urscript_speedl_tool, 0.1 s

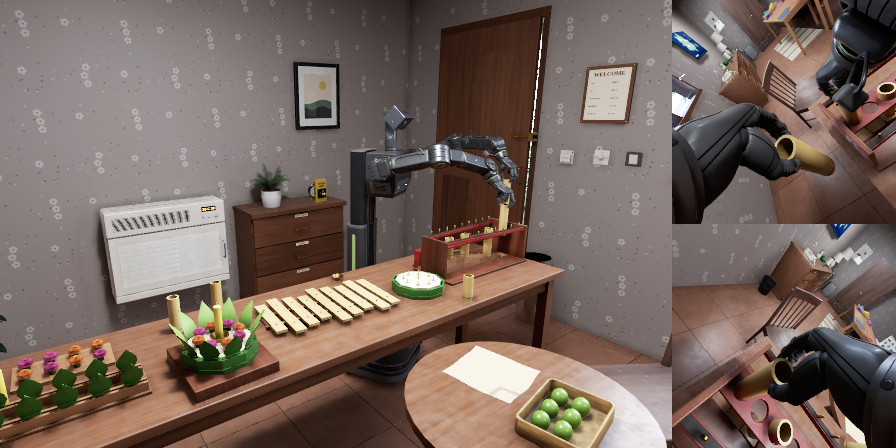R 808 445 2025, 1 100 -1, 75 -1 -66, 30, tips 12 18 104, 20 61 105, 5 61 105, -8 36 47, -18 35 43. L 864 346 2165, 0 100 0, -55 0 83, 30, tips 13 -19 104, 19 -61 105, 6 -62 105, -9 -36 47, -18 -35 43. Base. Camera 1488, 0 25 97, 100 1 0

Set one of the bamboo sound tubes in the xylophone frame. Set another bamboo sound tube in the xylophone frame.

speedl(in_tool([-0.001, -0.003, 0.185, 0.00, 0.00, 0.00]), a=5) # right
rq_move(207) # right
set_thumb([0.000, 0.000, 0.000]) # right
set_index([0.000, 0.000, 0.000]) # right
set_middle([0.000, 0.000, 0.000]) # right
set_ring([0.000, 0.000, 0.000]) # right
set_little([0.000, 0.000, 0.000]) # right
speedl(in_tool([0.000, 0.000, 0.000, 0.00, 0.00, 0.00]), a=5) # left
rq_move(209) # left
set_thumb([0.000, 0.000, 0.000]) # left
set_index([0.000, 0.000, 0.000]) # left
set_middle([0.000, 0.000, 0.000]) # left
set_ring([0.000, 0.000, 0.000]) # left
set_little([0.000, 0.000, 0.000]) # left
set_base([0.000, 0.000, 0.00])
